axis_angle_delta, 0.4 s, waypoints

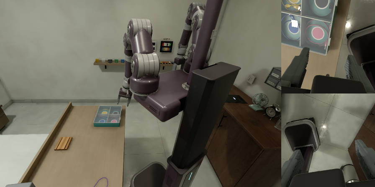R 343 -409 358, 0 0 -100, 0 -100 0, 94. L 401 111 182, 14 18 -97, -57 -79 -22, 66. Base. Camera -366 533 815, 67 -52 -53, -59 -81 4

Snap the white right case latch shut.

right position: 0.1 0.0 0.0; rotation: -0.68 0.73 -0.08 0.1
left position: -0.7 0.2 0.5; rotation: -0.30 0.94 0.17 1.1
base: 0.0 0.0 0.0
